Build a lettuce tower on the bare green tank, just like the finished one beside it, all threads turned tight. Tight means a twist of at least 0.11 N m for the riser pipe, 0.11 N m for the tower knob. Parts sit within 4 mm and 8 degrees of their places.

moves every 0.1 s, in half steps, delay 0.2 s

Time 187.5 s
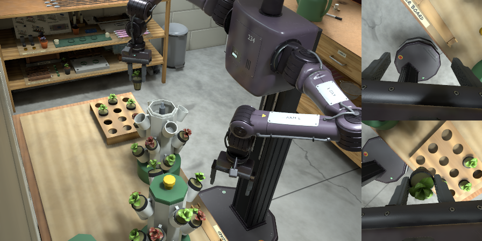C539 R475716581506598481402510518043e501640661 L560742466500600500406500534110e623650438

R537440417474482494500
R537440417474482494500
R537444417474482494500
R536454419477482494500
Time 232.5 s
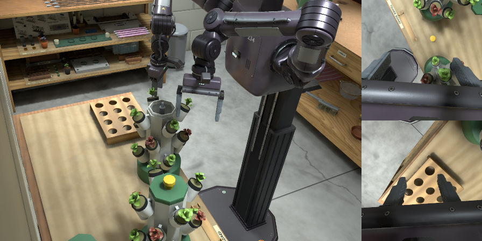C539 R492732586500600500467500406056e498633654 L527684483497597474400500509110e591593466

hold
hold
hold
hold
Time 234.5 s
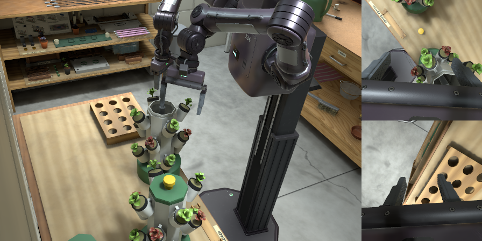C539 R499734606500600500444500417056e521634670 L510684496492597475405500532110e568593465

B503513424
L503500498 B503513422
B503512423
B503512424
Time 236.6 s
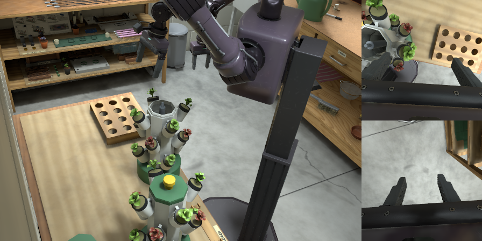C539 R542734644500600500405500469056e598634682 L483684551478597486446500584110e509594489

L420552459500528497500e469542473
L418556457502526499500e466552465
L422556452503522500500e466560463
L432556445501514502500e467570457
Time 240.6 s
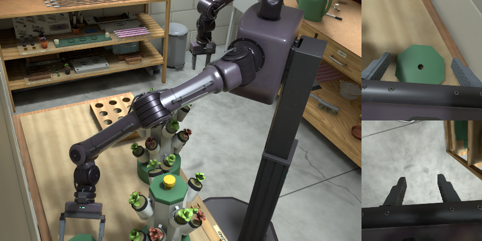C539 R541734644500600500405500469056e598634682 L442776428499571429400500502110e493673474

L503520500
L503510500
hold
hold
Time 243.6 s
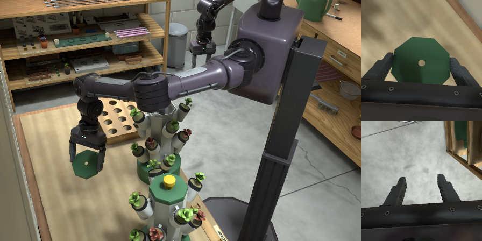C539 R541734644500600500405500469056e598634682 L436745494493596474409505541099e492650467

L511448595517520496500e484464533
L520440591514520495500e487454534
L529434583510520498500e494444529
L537430574507520500500e499446523
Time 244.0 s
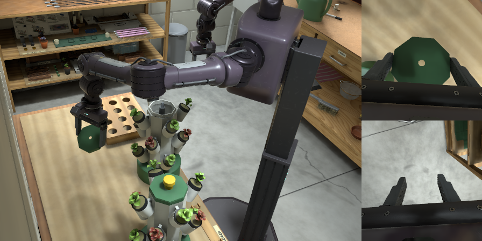C539 R541734644500600500405500469056e598634682 L438734516494599488417502555099e490641473

L545424564502520503500e504444519
L552422556500520503500e508438521
L556422549497520502500e512436524
L558422545495520503500e516434526
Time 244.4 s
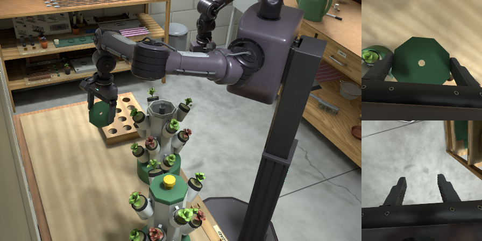C539 R541734644500600500405500469056e598634682 L447717530490599491426499567099e491628476

L560422543495520506500e521428529
L560420543495518506500e530420535
L562422539492516506500e535420543
L565426537489512508500e542418553
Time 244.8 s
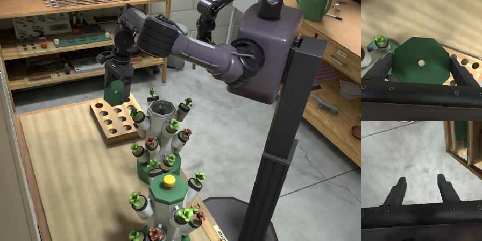C539 R541734644500600500405500469056e598634682 L460700540485598489437499578099e497612481

L565438530484500512500e548418569
L561452518480488517500e552424581
L552472505478480518500e546444583
L540490494479476515500e538462581
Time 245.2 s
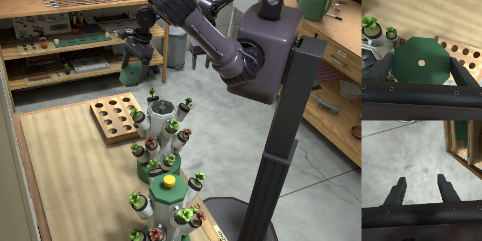C539 R542734644500600500405500469056e598634682 L474686547475594477438502578099e508594495

L530502486480472514500e531476579
L525508483483472514500e530482577
L523510481483472514500e526488575
L523510481483472514500e527496576
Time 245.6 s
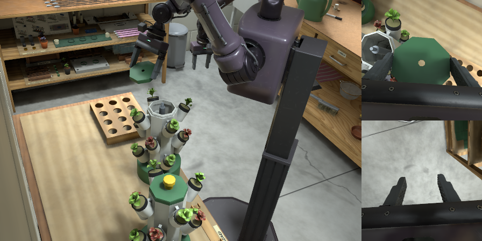C539 R541734645500600500405500469056e598634682 L481686545471586458423505563099e516587512

L525510483483472514500e527502576
L525510483483472514500e526508575
L523520484485474513500e520514569
L520528486488480511500e505522560
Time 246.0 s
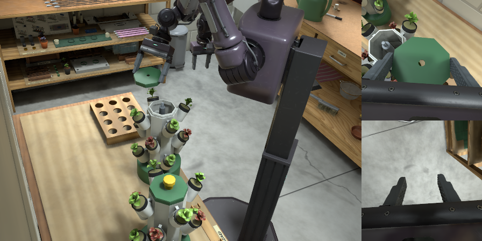C539 R542734645500600500405500469056e598634682 L486688542473576441410502544099e522586528

L510518490492490506500
L503504493498496501500
hold
hold
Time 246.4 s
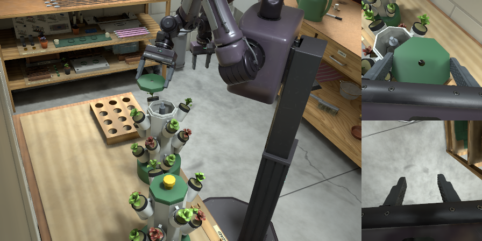C539 R541734645500600500405500469056e598634682 L488692540475571434406500535099e523589535

L503500498
hold
L508500487
L519504465
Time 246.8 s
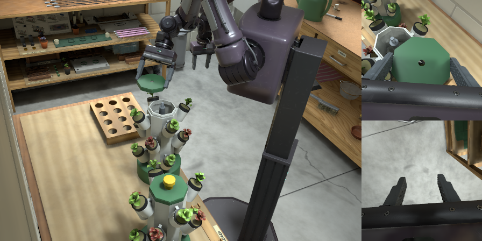C539 R542734644500600500405500469056e598634682 L488692540475571434406500535099e523589535

L526506447
L530506442
L532506441
L533506443
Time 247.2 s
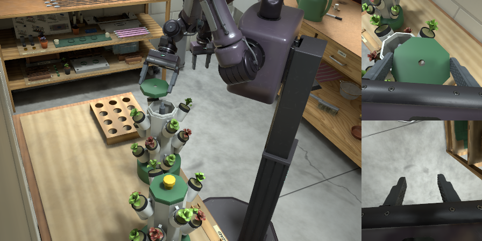C539 R542734644500600500405500469056e598634682 L493694531475571434406500535099e521587528

L528510453
L519514467e495502493
L511518480
L504520492
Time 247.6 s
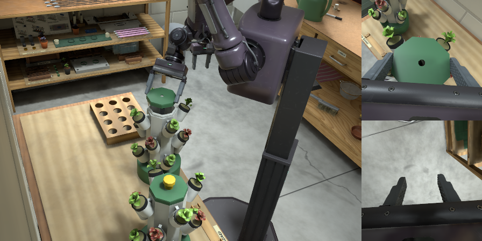C539 R542734644500600500405500469056e598634682 L499696521475571434406500535099e520586522

L502520496
L500518497
L502516496
L503514498
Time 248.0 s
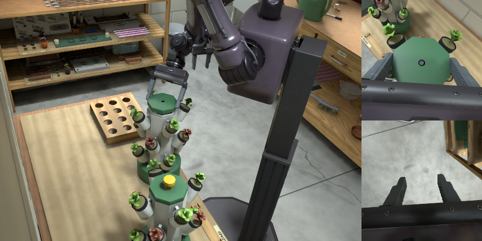C539 R541734645500600500405500469056e598634682 L499700520475571434406500535099e517589524

L500512497
L500512497
L502508499
hold
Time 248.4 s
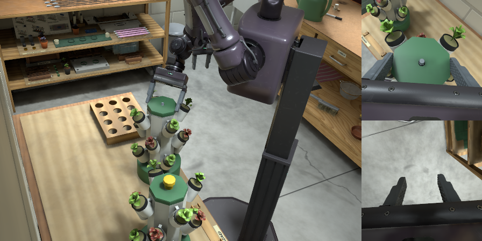C539 R542734644500600500405500469056e598634682 L499704520475571434406500535099e515591526

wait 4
L503500498
hold
hold
L503498498500500500511
hold
hold
hold
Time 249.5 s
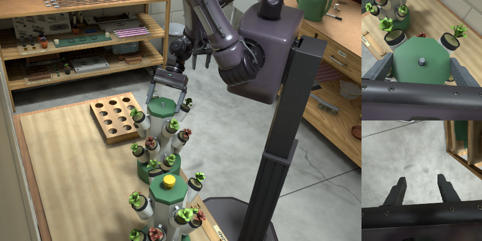C539 R541734644500600500405500469056e598634682 L499704520475571434406500535099e515591526

L502500499
hold
hold
hold
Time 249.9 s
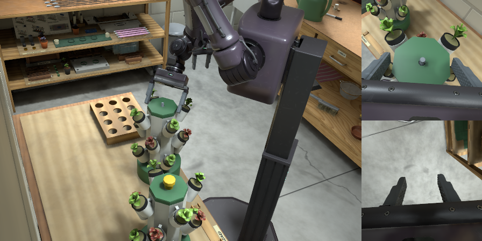C539 R542734645500600500405500469056e598634682 L499704521475571434406500535110e515591526

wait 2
L502498496
hold
L502500496
hold
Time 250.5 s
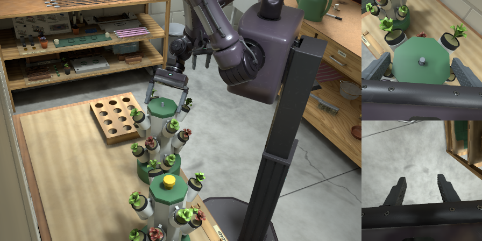C539 R542734644500600500405500469056e598634682 L499704520475571434406500535110e515591526

hold
L500470497
L500440497
L498432504503510498500
L492440513507520493495e549464455
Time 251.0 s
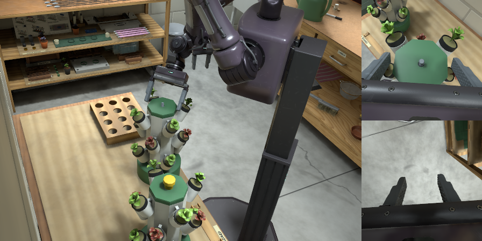C539 R541734645500600500405500469056e598634682 L499698521475571434406500535110e518587522

L488458521508526490500e538474464
L487478526508530490492e521488471
L485492528509530489500
L485496528508530487492e494502467
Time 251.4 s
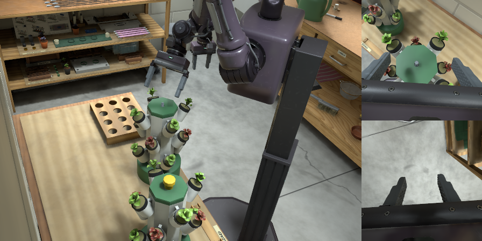C539 R542734644500600500405500469056e598634682 L497688525469576443415504552106e527581512

L486496525509530489500e490504468
L488496525509530489497e485506464
L488496525509532489500e483508465
L488496525509532489497e477512465
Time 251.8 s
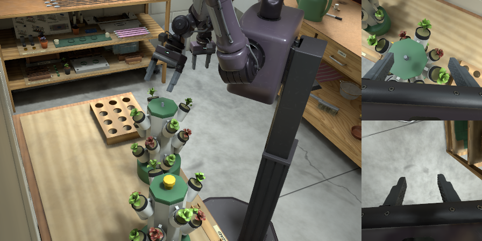C539 R541734645500600500405500469056e598634682 L493687532465583456430508571095e525582504

L490496527509530489500e470518460
L490496527509530489497e468524461
L488496528509530489500e477520465
L490496527509530489497e487516468
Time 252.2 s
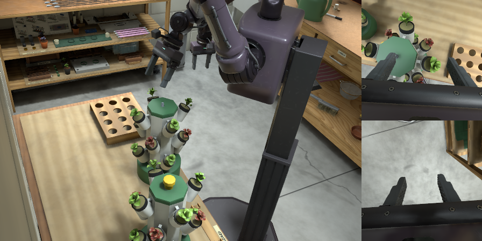C539 R542734644500600500405500469056e598634682 L491686539463588471450508586089e520585495

L491496526509532489500e481520467
L491494526509532489497e471528466
L491494526509530489500
L491496526509530489497
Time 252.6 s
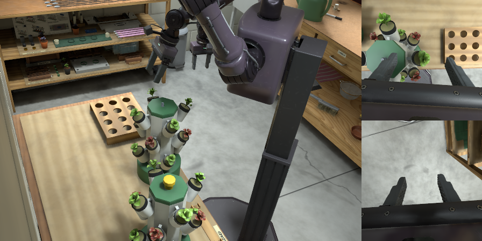C539 R542734644500600500405499469056e598634682 L488685545466593485473505596083e516590487

L491496529509530489500e478526476
L493496525508528490500e472532478
L496496512505518494500e481522487
L501498502
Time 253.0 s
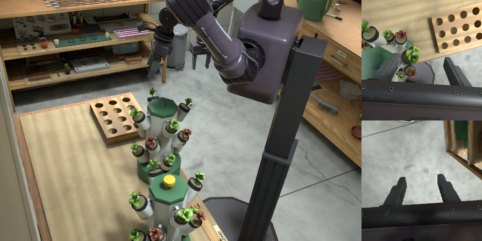C539 R542734644500600500405500469056e598634682 L486685551473596498495501600080e511595482

hold
hold
hold
hold
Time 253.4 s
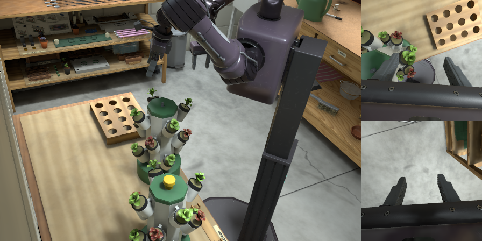C539 R542734644500600500405500469056e598634682 L486685552474597500498500600080e511596481

L502500499
hold
L502498499
hold
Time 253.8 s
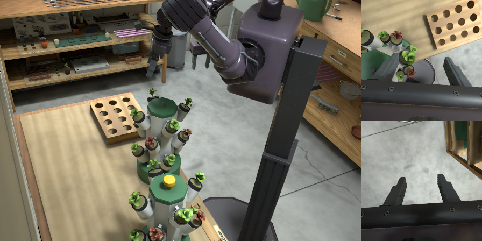C539 R541734644500600500405500469056e598634682 L486685552474597500498500600080e510596481

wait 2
B500499505
B500498515
B499496525
B499495535
